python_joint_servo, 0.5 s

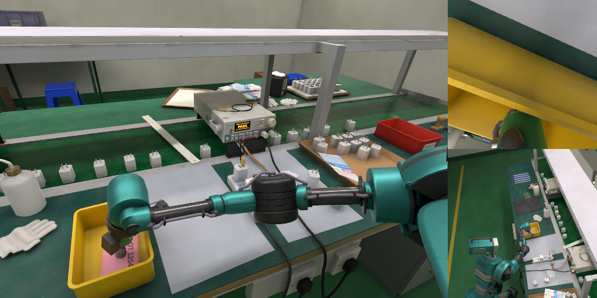R joints 107 -4 -64 49 52 -84 -35, 662 17 7, 25 8 -97, -96 15 -23, 40. Torso joints 280. Camera 327 260 496, 32 -80 -50, -92 -39 3
arm.servo_j([1.865, -0.077, -1.123, 0.847, 0.902, -1.471, -0.613])
arm.gripper.move(0.040)
torso.move(0.280)

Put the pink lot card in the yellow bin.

arm.servo_j([1.890, -0.073, -1.105, 0.868, 0.909, -1.510, -0.608])
